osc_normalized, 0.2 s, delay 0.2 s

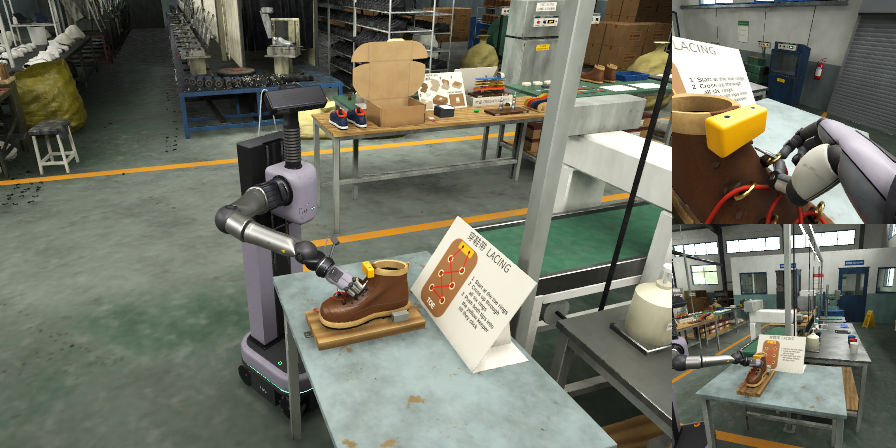R 635 -273 146, 36 58 -73, 92 -34 18, 0, tips 14 31 90, 16 46 91, 6 36 59, -8 34 52. Base. Camera 1419 -1216 968, -62 65 -44, 73 68 -1

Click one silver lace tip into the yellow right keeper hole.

[0.000, 0.000, 0.000, 0.000, 0.000, 0.000, 0.87, -0.001, -0.007, 0.000, 0.000, 0.000, 0.000, 0.000, 0.000, 0.000, 0.000, 0.000, 0.000, 0.000, 0.000, 0.000]
